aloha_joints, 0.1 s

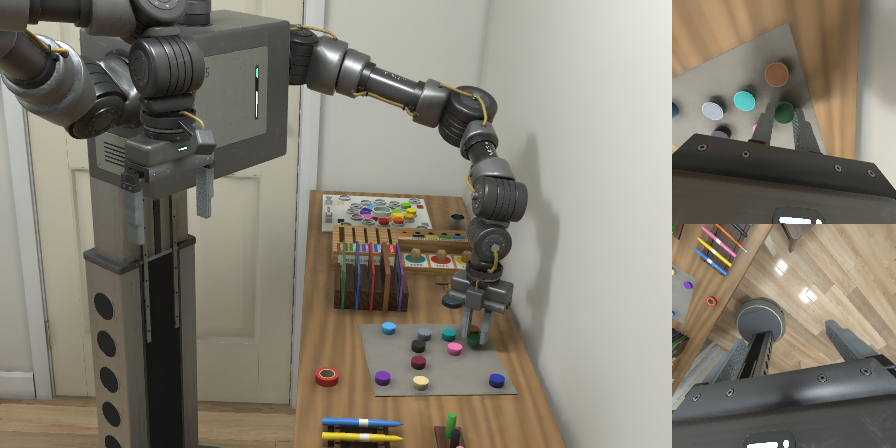R joints 147 53 -122 136 -78 33 167, 361 -349 405, 0 0 -100, 0 -100 0, 110. L joints 76 28 -104 77 -67 -7 56, 554 257 32, 0 0 -100, 99 13 0, 26. Torso joints 818. Base. Camera 1106 -1029 833, -53 75 -39, 81 59 5
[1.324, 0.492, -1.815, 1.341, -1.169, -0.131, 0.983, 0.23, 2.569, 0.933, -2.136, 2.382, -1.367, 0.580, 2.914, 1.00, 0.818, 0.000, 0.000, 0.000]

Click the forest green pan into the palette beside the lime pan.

[1.375, 0.544, -1.782, 1.451, -1.239, -0.128, 1.050, 0.00, 2.570, 0.934, -2.135, 2.384, -1.366, 0.581, 2.917, 1.00, 0.818, 0.000, 0.000, 0.000]
